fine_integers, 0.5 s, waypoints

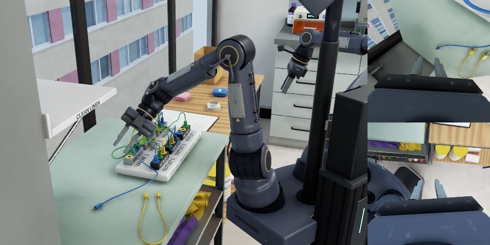R 332 -239 212, 26 26 -93, 71 -71 0, 30. L 353 494 159, -5 74 -67, -62 -55 -56, 28. Base. Camera -786 1046 788, 75 -53 -40, -58 -82 -1
33174,-23853,21168,-27242,-11262,-5277,3034,35345,49392,15860,-22159,7377,3957,2843,0,0,0

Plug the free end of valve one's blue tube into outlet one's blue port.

33160,-23823,21175,-27248,-11263,-5267,3034,31329,57285,9977,-20569,13015,8069,2843,-13,9,1
